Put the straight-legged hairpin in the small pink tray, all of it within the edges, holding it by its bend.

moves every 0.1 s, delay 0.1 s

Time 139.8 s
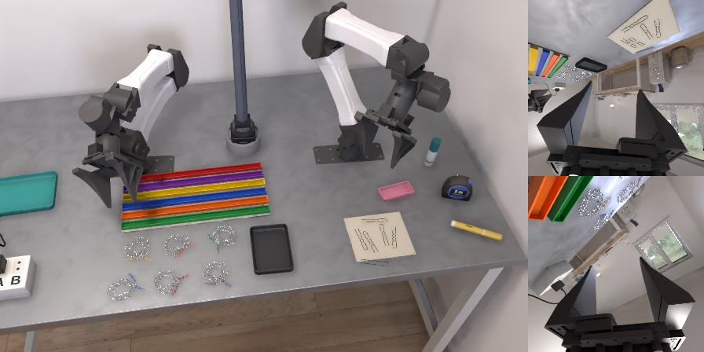C549 R417731430514532406588453497075 L569722453458571444568484429075

hold
L501500496499501497500
L501501490499501492480
L503503477498504482500
L505505460496507469480
L511510444496510460500
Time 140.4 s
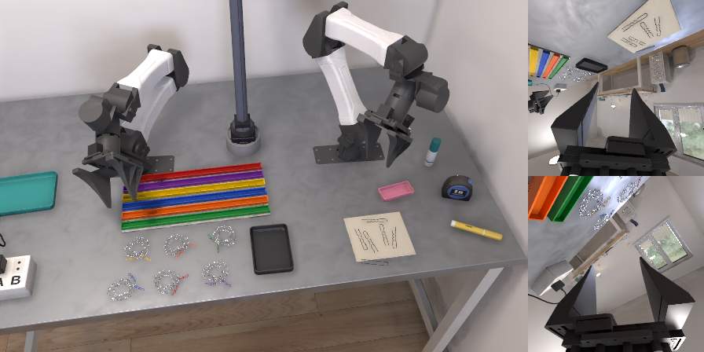C549 R417731430514532406588453497075 L567722452458573446563481425044

L518516429497512453480
L527521419500513452500
L531526414505516453500
L531529415511520458500
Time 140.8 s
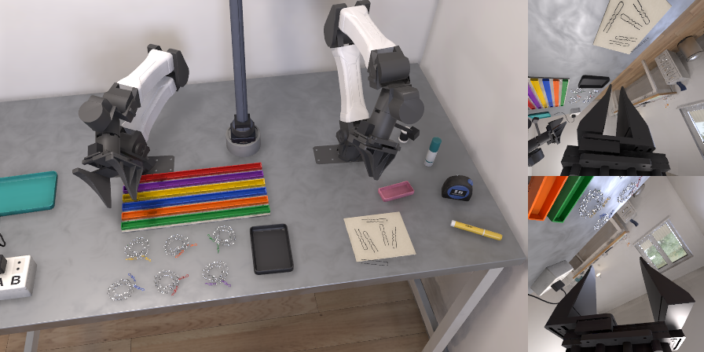C549 R417731430514532406588453497075 L566726440471583452541466416016

L528529416517526464500
L524529420522530474500
L519536429528532483500
L513545449531528491500
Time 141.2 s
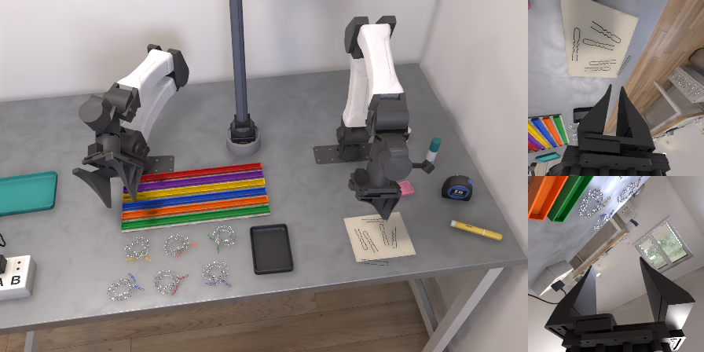C549 R417731430514532406588453497075 L572736419492595470515471405016

L507553473529522496500
L503549495524515499500
L501538506
L500523507
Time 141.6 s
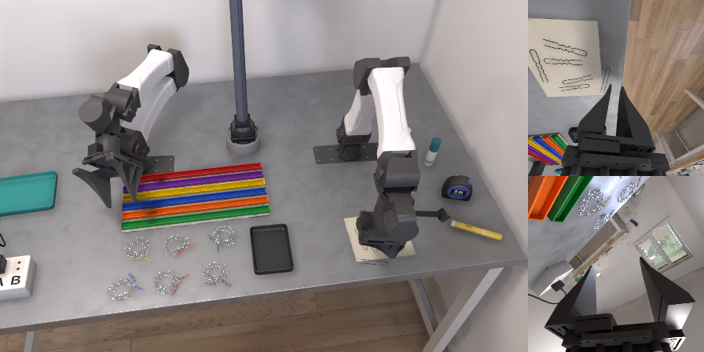C549 R417731430514532406588453497075 L575750405495600497493496400016

hold
hold
L501506500502502499500
L500507501504505498500
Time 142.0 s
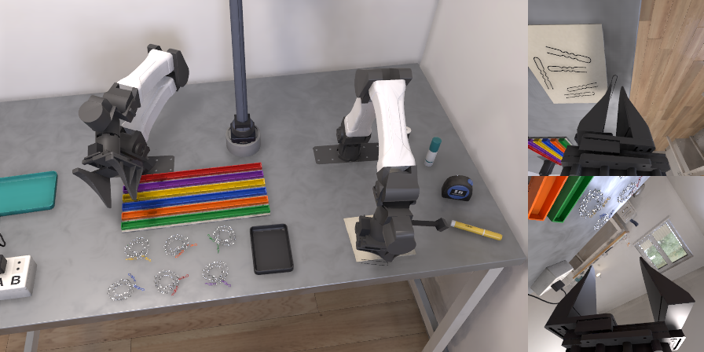C549 R417731430514532406588453497075 L575753406495600501490500401016

L499511503507507497500
L499520505508508496500
L498529506508508496500
L498528505
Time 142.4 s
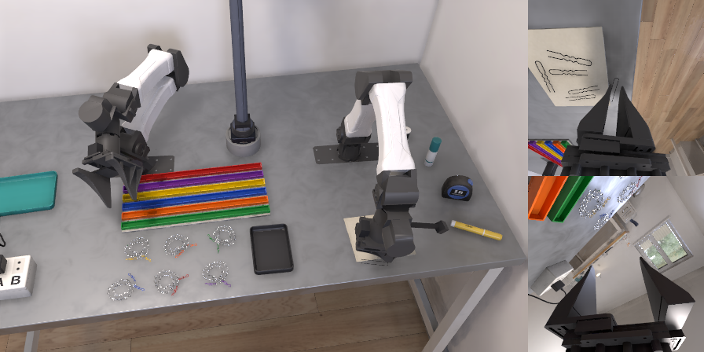C549 R417731430514532406588453497075 L575756407496600505486505401016

L498525504
L499521504
L500515502
L500511500502502499500
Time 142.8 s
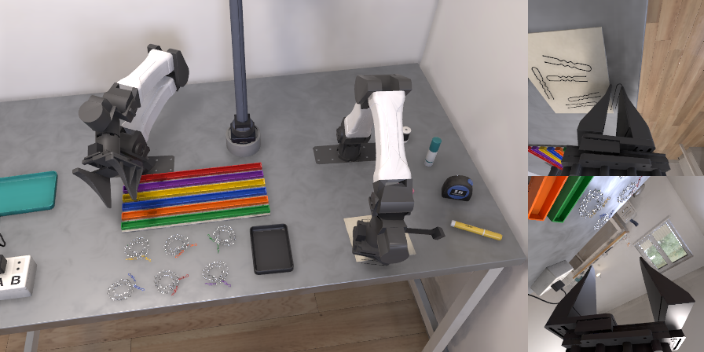C549 R417731430514532406588453497075 L574760408498600508483507402016

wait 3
L500502496500502499500
L500496491497502499500
L500493488496502499500
L500492485495502499500
hold
hold
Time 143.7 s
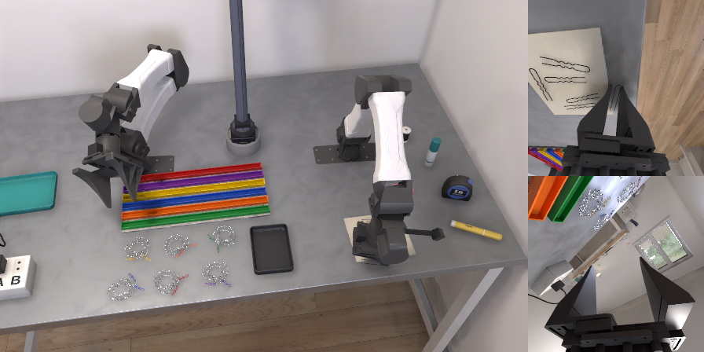C549 R417731430514532406588453497075 L574760407498600507483506402016

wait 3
L499500492499502499500
L498504493500502499500
L498505494
L498507495501502499500
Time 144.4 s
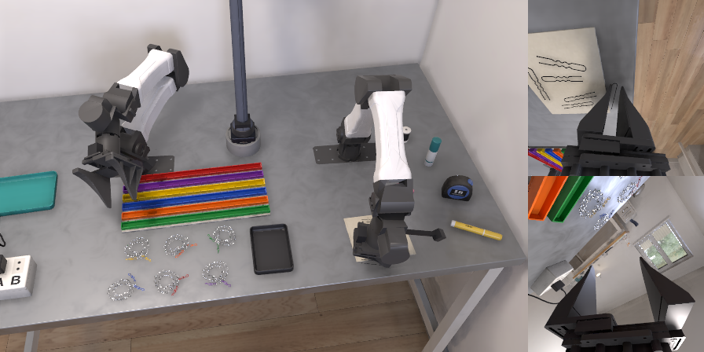C549 R417731430514532406588453497075 L574759406498600505483505402016

hold
hold
hold
hold
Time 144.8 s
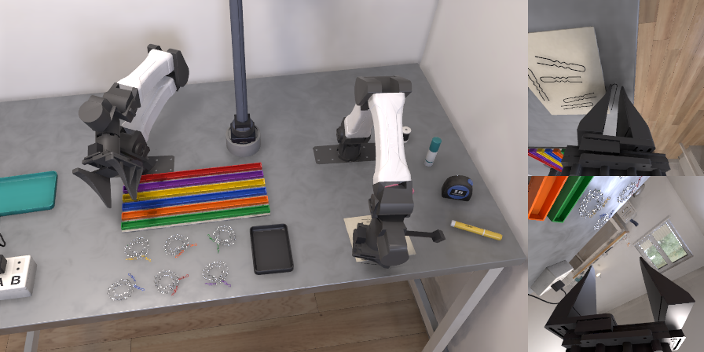C549 R417731430514532406588453497075 L574760406498600507483506402016

hold
L499505498501502499500
L498507501502502499500
L498508502
L498510503503502499500
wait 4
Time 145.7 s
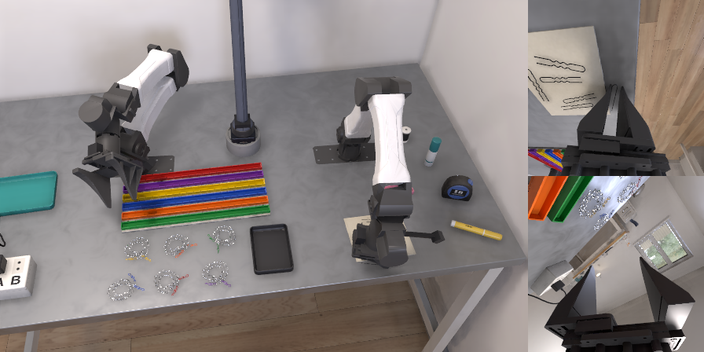C549 R417731430514532406588453497075 L574761406498600507482507402016

L499510504503501499500
L499510506504501499494
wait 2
L499510507504501499497
hold
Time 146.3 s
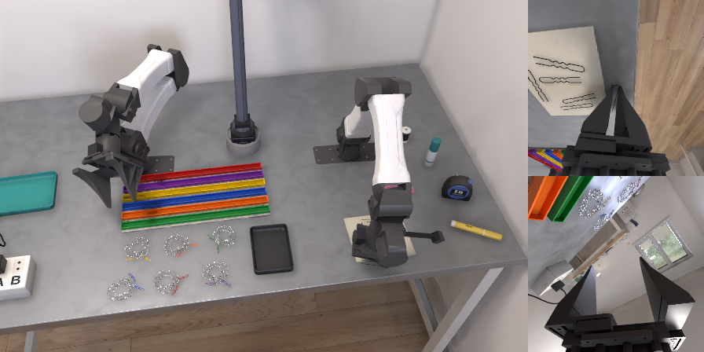C549 R417731430514532406588453497075 L574761406498600507482507402008

L499512507504501500506
hold
hold
hold
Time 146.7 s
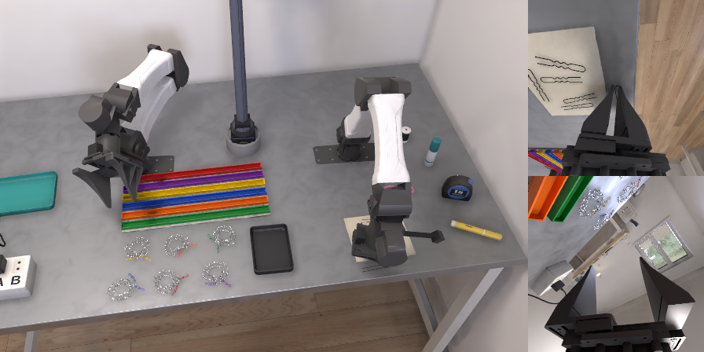C549 R417731430514532406588453497075 L574761406499600507482507402009

hold
L499500500500501500500
L498490494496499500500
L498485491494495500500
L497483489492490501509
L496485488492483501500
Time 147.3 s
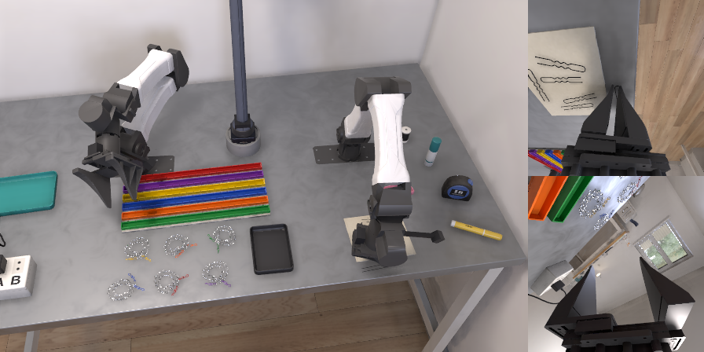C549 R417731430514532406588453497075 L574761406499600507484507402011

L494488488493477501500
L493492488494472501500
L492497490495470501500
L492500492497474501500
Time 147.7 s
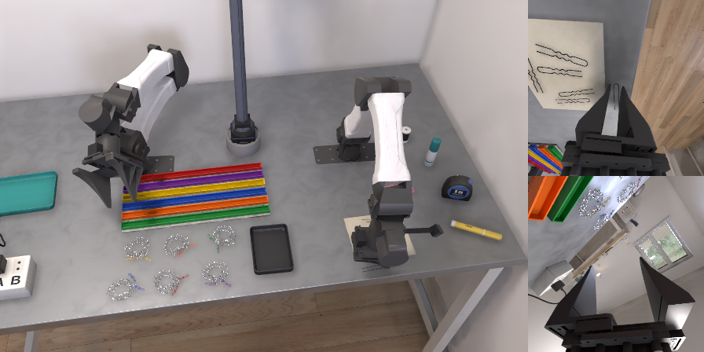C549 R417731430514532406588453497075 L574758405498600503502503400018

L493503495498481502500
L494505496
hold
hold
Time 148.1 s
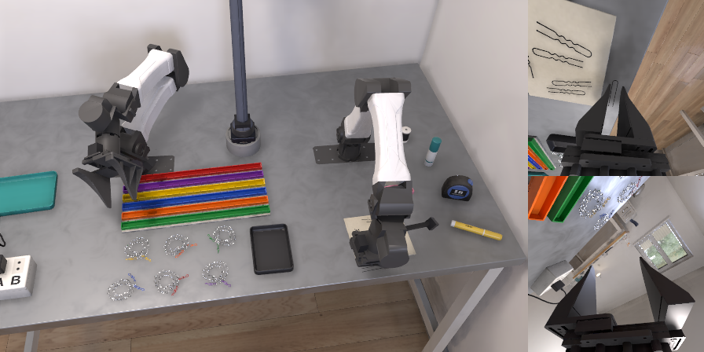C549 R417731430514532406588453497075 L573758405497600502516502401018

hold
hold
L496507495500499501500
L495511495501499501500
L495514496502500501500
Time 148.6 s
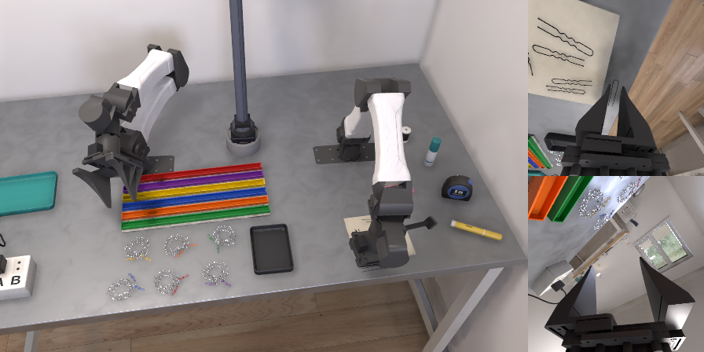C549 R417731430514532406588453497075 L573758405497600502518502402018

L496516497503500501500
L496517501504500501500
L497516504505500500500
L497515505
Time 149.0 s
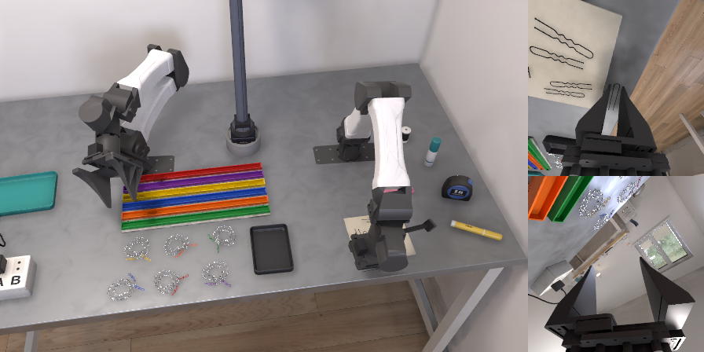C549 R417731430514532406588453497075 L573761405497600504518505402018

hold
hold
L497514504504500501491
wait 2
L497515507506500501500
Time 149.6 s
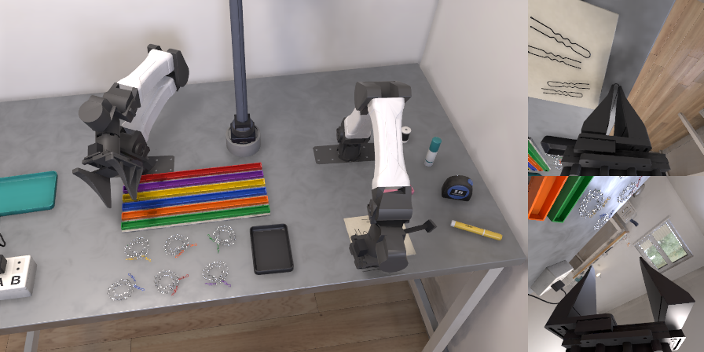C549 R417731430514532406588453497075 L573761405497600503518504402009

hold
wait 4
L496515507505500501507
hold
hold
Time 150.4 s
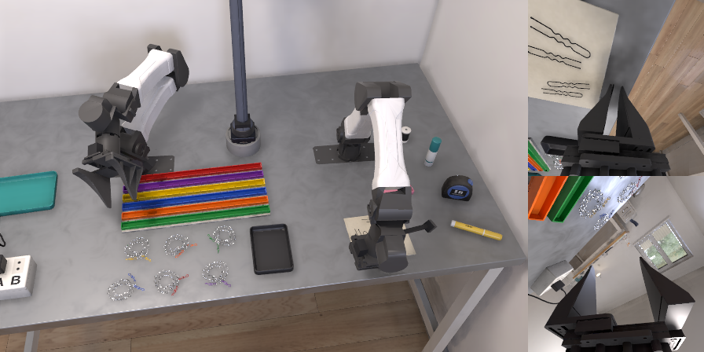C549 R417731430514532406588453497075 L573761405497600504518504402016

hold
L497514507505500501493
hold
hold
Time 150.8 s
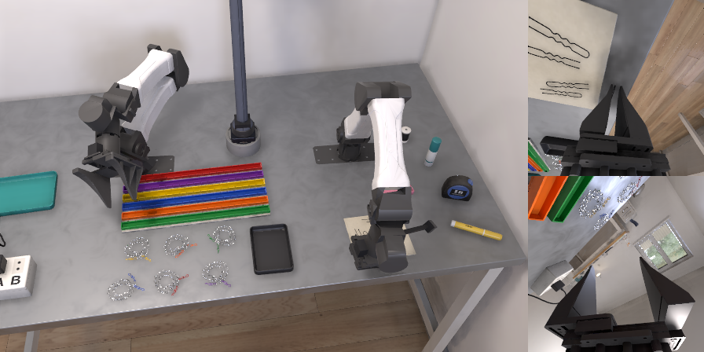C549 R417731430514532406588453497075 L573761404498600503518503402008

hold
hold
hold
L496514510506500501497
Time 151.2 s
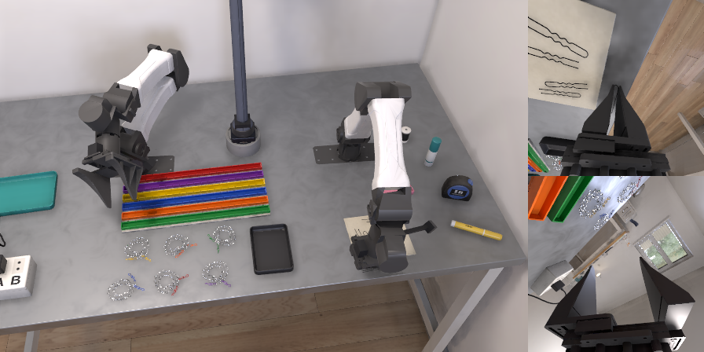C549 R417731430514532406588453497075 L573761404498600503518503402008

hold
hold
hold
hold
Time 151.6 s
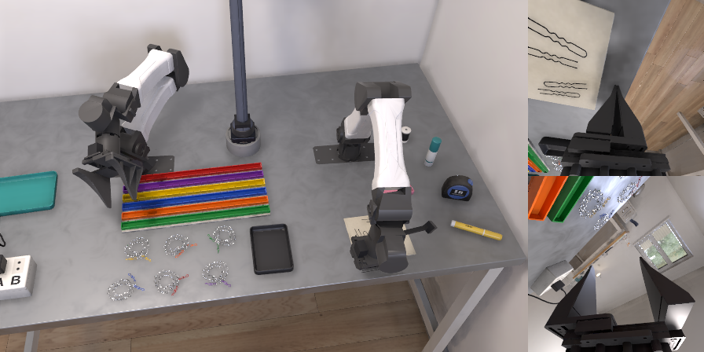C549 R417731430514532406588453497075 L573761404498600502518502402001

hold
L496509510
L497500507
L497490506
L497480506
L497472503
L497468502
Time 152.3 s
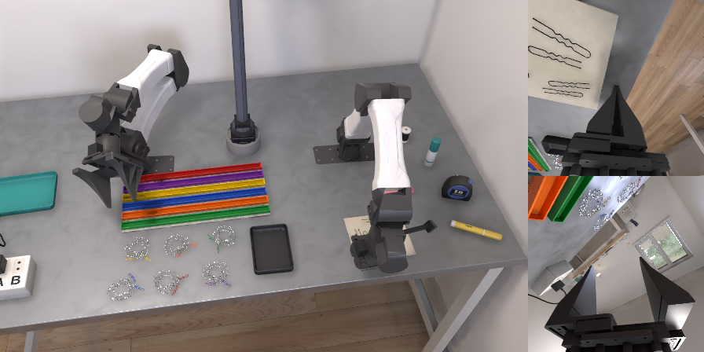C549 R417731430514532406588453497075 L573759405498600506518506402001

L497472503
L496479504
hold
hold
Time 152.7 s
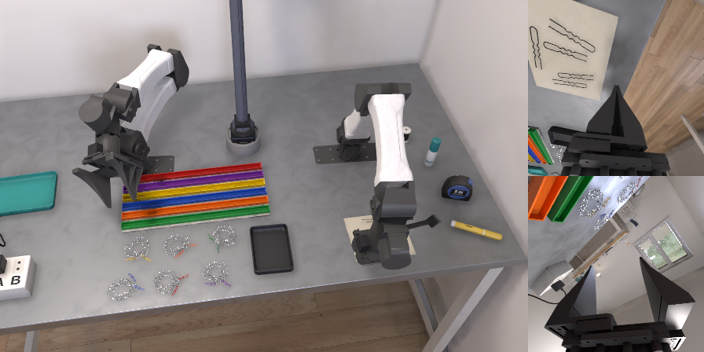C549 R417731430514532406588453497075 L573753405498600508518508402001

L497490500
hold
hold
L497491498496496500500
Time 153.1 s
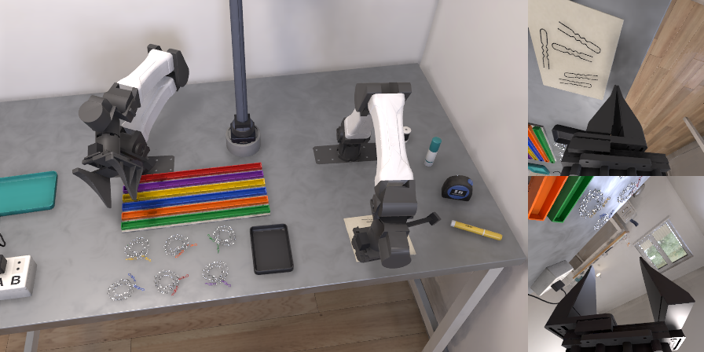C549 R417731430514532406588453497075 L573753406498599510518510402001

L498491500493491499500
L499489504488480498500
L500487509482469497500
L501486516477458497500
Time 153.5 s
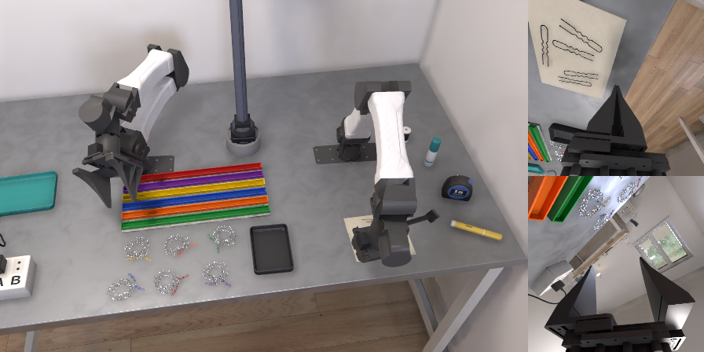C549 R417731430514532406588453497075 L573752407498600505527506404001

L503486518473448497500
L505487517470442499500
L506489517469438502500
L509489517469435506500
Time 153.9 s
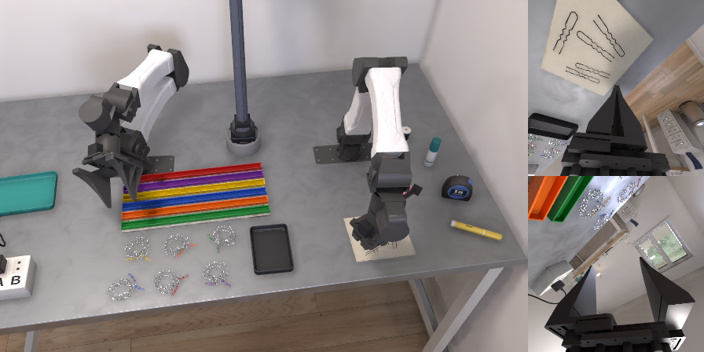C549 R417731430514532406588453497075 L573749415502599486562488422001

L511489518470434509500
L512489519471434513500
L511490520471434516500
L510491522473435520500
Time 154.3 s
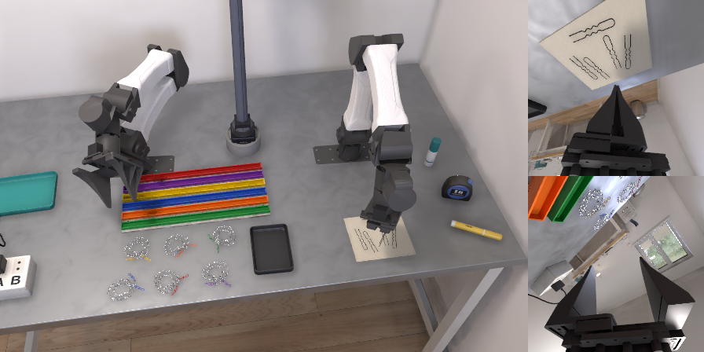C549 R417731430514532406588453497075 L576747422507594466593481468001

L509493524474436522500
L508494526475437526500
L506495527476439528500
L504496529478440531500
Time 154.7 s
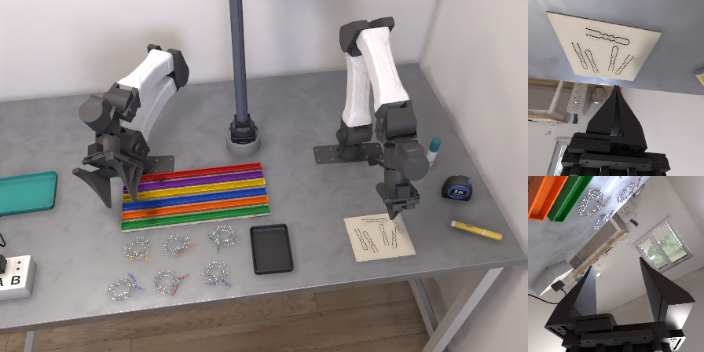C549 R417731430514532406588453497075 L580745431514587453597496523001

L503498530479442533500
L502500531481443535500
L502503533482443537500
L500505535484444538500
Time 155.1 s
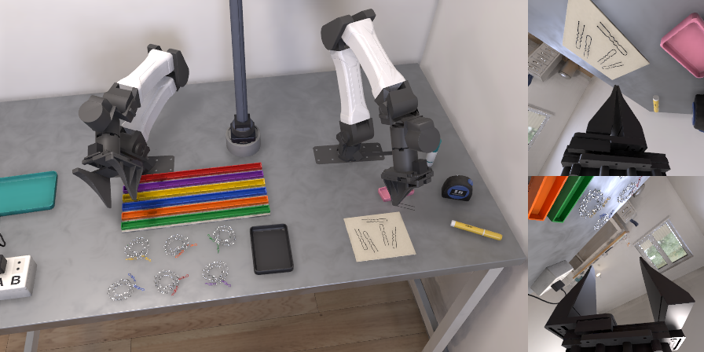C549 R417731430514532406588453497075 L583745440520582446572526565001

L498507537486445539500
L495510539490446540500
L492514540493448540500
L489520536497453537500
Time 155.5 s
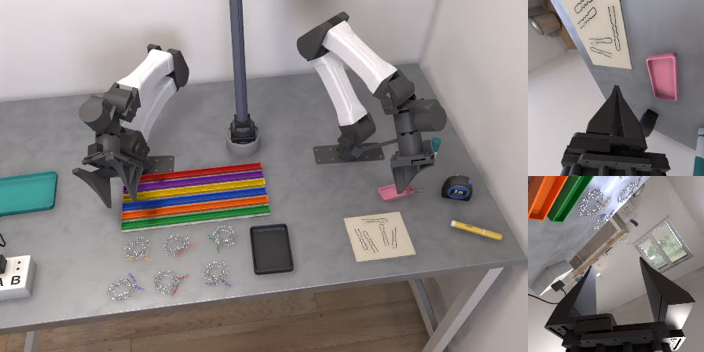C549 R417731430514532406588453497075 L587745450525580446523550584001

L487525531501460532500
L486526523503471525500
L488524514
L491518508
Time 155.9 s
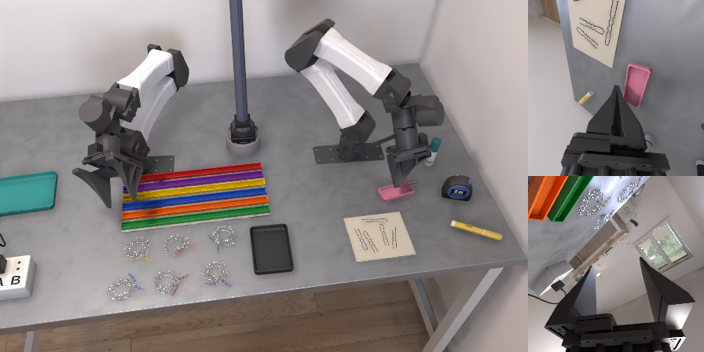C549 R417731430514532406588453497075 L585750457522585453487550585001

hold
hold
hold
hold
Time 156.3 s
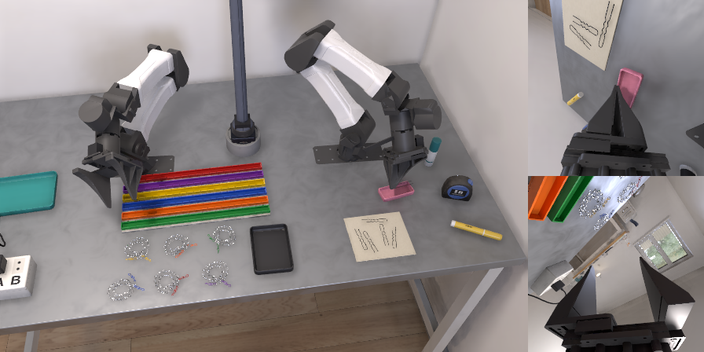C549 R417731430514532406588453497075 L584753458520587455479549585001

L497506502501497502500
L496509503501496502500
L494515504502495503500
L494521505502495503500
L495524504502495503500
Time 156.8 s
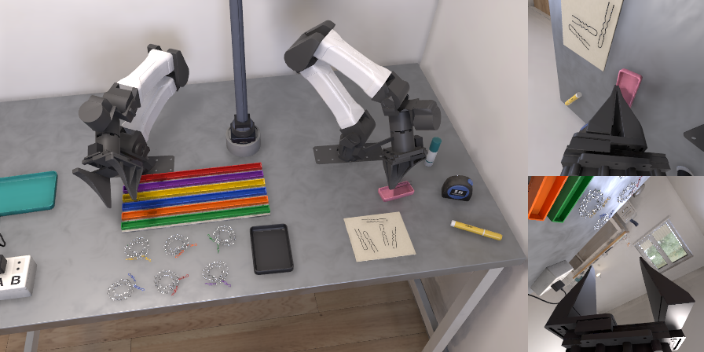C549 R417731430514532406588453497075 L583754458519588456478548585001

L497525503502497502500
L499521501
L501515499
hold
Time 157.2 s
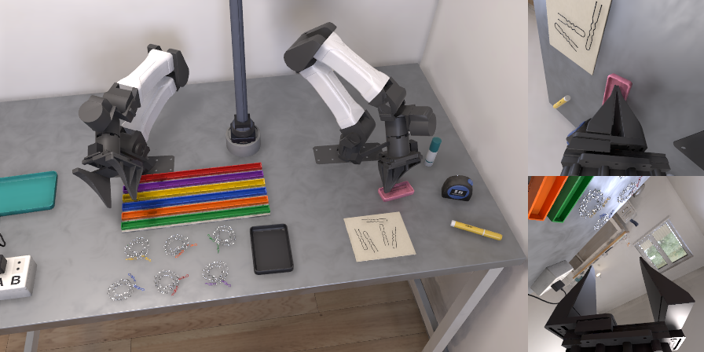C549 R417731430514532406588453497075 L581760460517589458473545585001

hold
L502505499
hold
L499506501501499500500
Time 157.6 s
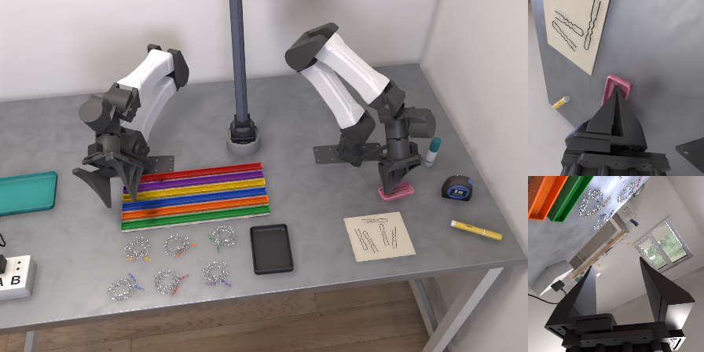C549 R417731430514532406588453497075 L582761459518589458473546585001

hold
hold
L499505502501499500509
hold
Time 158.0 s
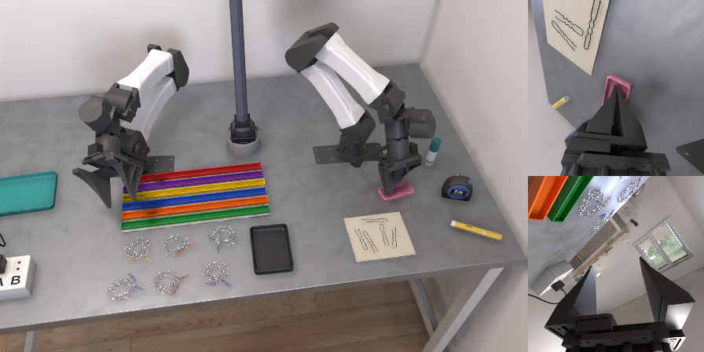C549 R417731430514532406588453497075 L582761459518589457473546585001

L499505502
hold
L498506504
L497500504
L497492504
L497474504
